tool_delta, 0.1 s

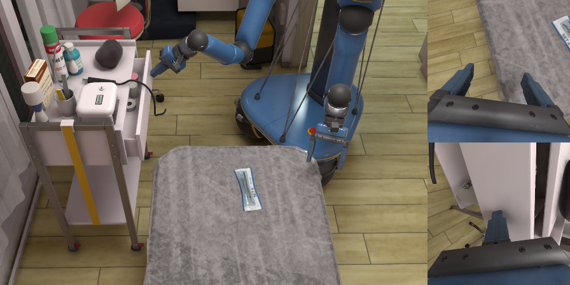R -225 1183 1451, -76 65 -2, -65 -76 -1, 0. L 368 1230 1049, -16 81 -57, -91 9 40, 94. Camera 1791, 0 73 68, 100 0 0

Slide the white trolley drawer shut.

R501517521500500500500 L500500500
